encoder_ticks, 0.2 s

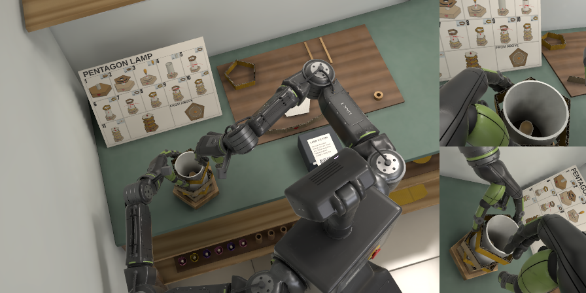R joints 94 20 -80 113 63 -87 71, 442 31 247, 0 0 -100, 93 35 0, 24, tips 15 28 124, 23 66 125, 6 67 126, -10 40 66, -21 39 59. L joints 69 45 -68 90 100 -52 20, 528 88 170, -29 -54 -79, -89 46 2, 88, tips 15 5 124, 23 -99 125, 6 -97 125, -10 -41 62, -22 -40 56. Torso joints 390. Base. Camera -182 429 1740, 38 -27 -88, -71 -70 -9
3118,2279,1140,3329,2762,1058,2851,24,15,28,124,23,66,125,6,67,126,-10,40,66,-21,39,59,2833,2561,1271,3077,3186,1460,2279,88,15,5,124,23,-99,125,6,-97,125,-10,-41,62,-22,-40,56,390,0,0,2048

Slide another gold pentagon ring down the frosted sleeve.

3118,2279,1140,3329,2762,1058,2850,24,15,27,124,23,66,125,6,66,126,-10,40,66,-22,39,58,2796,2554,1270,3061,3182,1485,2249,73,15,1,125,24,-96,125,6,-98,125,-10,-41,62,-21,-40,56,390,0,0,2048
